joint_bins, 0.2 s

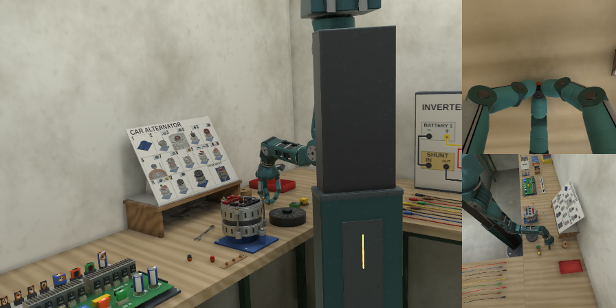R joints -32 4 92 -17 -59 -153, 423 184 30, 0 0 -100, -99 -16 0, 7, tips 0 -13 152, 10 6 152, -10 6 152. Torso joints 823. Base. Camera -1363 408 552, 98 -5 -18, -6 -100 -6

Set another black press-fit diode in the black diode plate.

125 124 144 132 117 121 0 128 128 128 128 128 128 128 128 128 128 128 128 128
